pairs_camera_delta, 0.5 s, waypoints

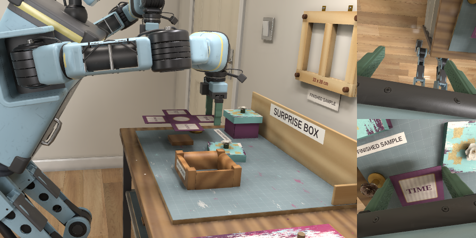R 111 -5 1204, -4 96 27, 20 27 -94, 86. L -103 -240 1413, -4 96 27, 9 27 -96, 110. Base. Camera 412, 4 -96 -27

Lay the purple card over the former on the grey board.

R: position x=+40 y=+59 z=-182 rotation rx=+0.3 ry=-0.9 rz=-0.3 grip=-4 | L: position x=+0 y=+0 z=+0 | base forward=+0 left=+0 turn_left=+0.0
